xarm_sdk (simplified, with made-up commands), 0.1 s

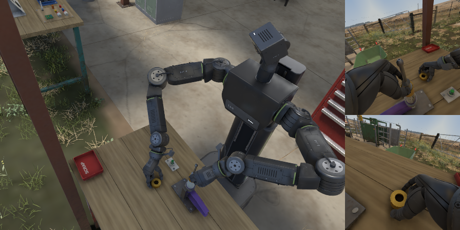R 578 -78 813, 1 49 -87, 100 -1 0, 36, tips 13 6 104, 13 72 105, 6 36 60, -9 34 52, -18 33 47. L 506 65 988, -8 -46 -88, -98 17 0, 9, tips 13 -23 105, 13 -53 105, 5 -36 62, -8 -34 56, -18 -33 50. Base. Camera 1005 346 1930, -51 -45 -73, -73 68 9
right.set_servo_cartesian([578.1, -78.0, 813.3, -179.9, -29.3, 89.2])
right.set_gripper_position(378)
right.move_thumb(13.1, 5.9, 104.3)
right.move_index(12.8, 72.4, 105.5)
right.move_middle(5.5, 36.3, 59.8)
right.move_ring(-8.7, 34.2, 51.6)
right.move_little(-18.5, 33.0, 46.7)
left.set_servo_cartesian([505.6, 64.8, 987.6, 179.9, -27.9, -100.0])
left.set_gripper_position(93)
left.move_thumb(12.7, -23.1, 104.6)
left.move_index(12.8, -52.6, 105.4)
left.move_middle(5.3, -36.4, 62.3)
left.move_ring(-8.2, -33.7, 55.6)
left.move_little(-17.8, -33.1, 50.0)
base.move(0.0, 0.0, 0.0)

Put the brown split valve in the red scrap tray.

right.set_servo_cartesian([577.4, -77.6, 836.0, -179.9, -29.3, 89.2])
right.set_gripper_position(383)
right.move_thumb(12.8, 5.7, 104.3)
right.move_index(13.4, 71.8, 105.4)
right.move_middle(5.5, 36.4, 62.0)
right.move_ring(-8.7, 34.1, 53.3)
right.move_little(-18.3, 33.0, 47.0)
left.set_servo_cartesian([505.6, 64.8, 988.2, 179.9, -27.9, -100.0])
left.set_gripper_position(0)
left.move_thumb(13.6, -35.6, 101.6)
left.move_index(14.7, -43.7, 102.7)
left.move_middle(5.3, -36.4, 60.1)
left.move_ring(-8.2, -33.7, 53.4)
left.move_little(-17.5, -33.1, 48.0)
base.move(0.0, -0.1, 0.0)
